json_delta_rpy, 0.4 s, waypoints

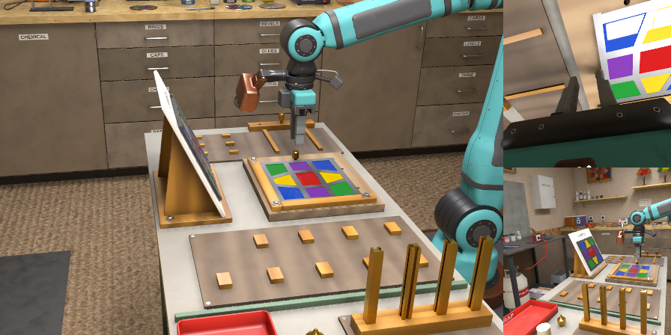R 500 -154 54, 0 0 -100, 28 96 0, 29. Camera 1216 969 571, -43 -80 -41, -89 46 1

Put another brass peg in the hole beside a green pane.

{"arm": {"position": {"x": -99.3, "y": -137.6, "z": 13.1}, "rotation": {"roll": -0.1, "pitch": 0.0, "yaw": 0.0}}}
